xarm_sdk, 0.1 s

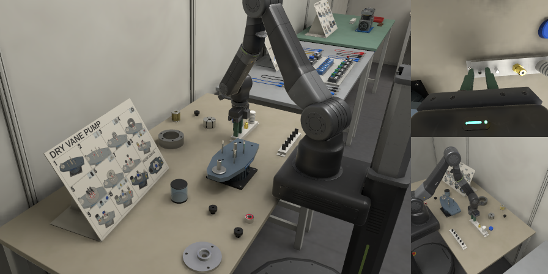R 448 -200 38, 0 0 -100, 1 -100 0, 26. Base. Camera -133 1116 799, 43 -76 -48, -87 -50 1
arm.set_servo_cartesian([448.4, -200.0, 37.5, 179.9, 0.1, 0.5])
arm.set_gripper_position(197)
base.move(0.0, 0.0, 0.0)

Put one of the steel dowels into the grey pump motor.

arm.set_servo_cartesian([448.2, -200.2, 35.5, 180.0, 0.1, 0.5])
